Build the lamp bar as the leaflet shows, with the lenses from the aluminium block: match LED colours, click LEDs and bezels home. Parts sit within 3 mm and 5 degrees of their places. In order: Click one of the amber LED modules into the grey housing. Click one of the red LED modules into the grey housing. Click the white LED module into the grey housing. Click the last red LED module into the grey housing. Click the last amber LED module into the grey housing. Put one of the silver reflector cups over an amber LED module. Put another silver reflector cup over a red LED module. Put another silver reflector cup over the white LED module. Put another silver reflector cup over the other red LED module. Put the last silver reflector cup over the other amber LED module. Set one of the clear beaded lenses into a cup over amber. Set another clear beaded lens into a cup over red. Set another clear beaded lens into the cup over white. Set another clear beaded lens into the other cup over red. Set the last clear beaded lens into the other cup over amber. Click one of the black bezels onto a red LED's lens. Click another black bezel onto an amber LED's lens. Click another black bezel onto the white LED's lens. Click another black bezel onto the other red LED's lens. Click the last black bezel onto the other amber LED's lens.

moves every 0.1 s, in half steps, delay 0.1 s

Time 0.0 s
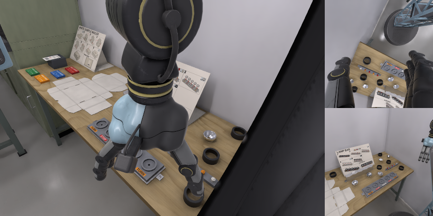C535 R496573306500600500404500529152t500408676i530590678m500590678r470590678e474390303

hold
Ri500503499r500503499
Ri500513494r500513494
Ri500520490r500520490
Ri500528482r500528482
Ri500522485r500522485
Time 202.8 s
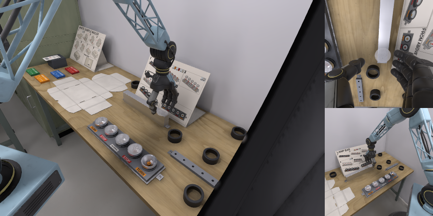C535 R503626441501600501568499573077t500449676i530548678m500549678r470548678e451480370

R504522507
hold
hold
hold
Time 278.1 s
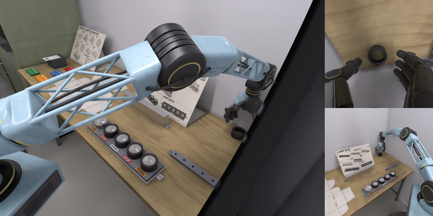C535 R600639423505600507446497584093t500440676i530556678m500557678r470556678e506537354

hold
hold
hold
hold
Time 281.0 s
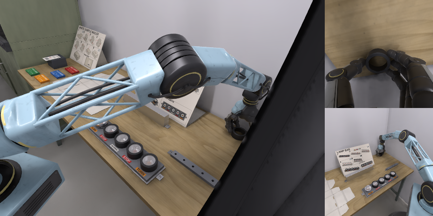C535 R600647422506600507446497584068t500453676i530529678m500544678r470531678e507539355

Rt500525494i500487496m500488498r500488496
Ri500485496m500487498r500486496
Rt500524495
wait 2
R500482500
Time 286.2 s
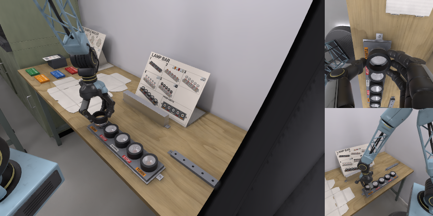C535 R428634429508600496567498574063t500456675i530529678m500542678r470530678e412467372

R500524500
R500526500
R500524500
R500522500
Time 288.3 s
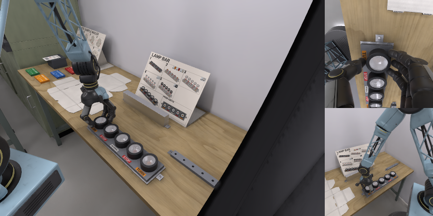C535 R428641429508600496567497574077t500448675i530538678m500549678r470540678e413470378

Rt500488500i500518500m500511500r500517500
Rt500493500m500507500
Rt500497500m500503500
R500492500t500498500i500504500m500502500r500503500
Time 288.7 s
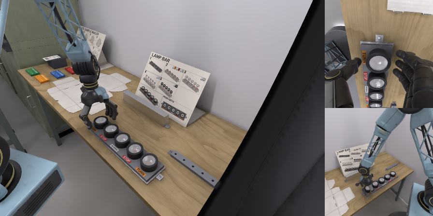C535 R428641429508600496567497574097t500438675i530556678m500559678r470556678e413470378

R500476500t500497500i500505500m500504500r500505500
R500456500m500503500r500504500
R500438500t500499500m500501500
R503424503t500501500
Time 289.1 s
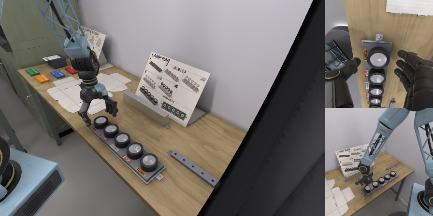C535 R428633429508600497567497574102t500436676i530560678m500561678r470560678e412466371

R506414506
R510412510
R513416515
R514430517
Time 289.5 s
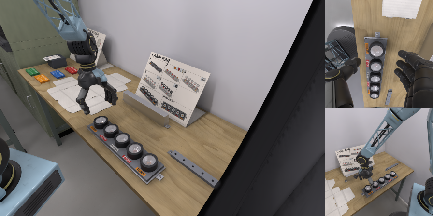C535 R429616431508600497567497574101t500437675i530560678m500561678r470560678e409460358

R512450514
R507472507
R503490503
hold
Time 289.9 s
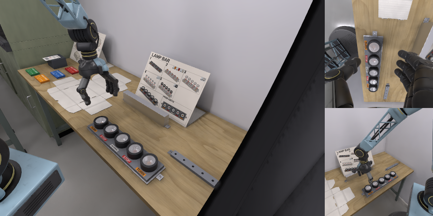C535 R431609432508600496567497574101t500437675i530560678m500561678r470560678e408459354

hold
hold
hold
hold
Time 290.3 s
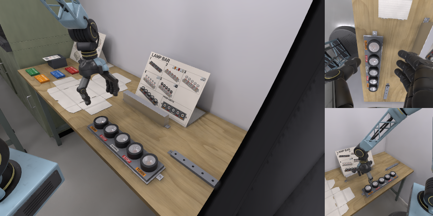C535 R431609432508600496567497574101t500437675i530560678m500561678r470560678e408459355

hold
hold
hold
hold
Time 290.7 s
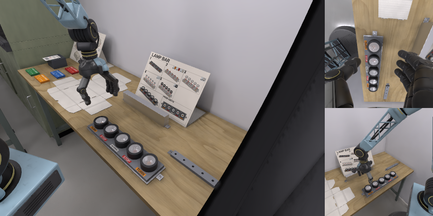C535 R431609432508600496567497574101t500437675i530560678m500561678r470560678e408459355

done
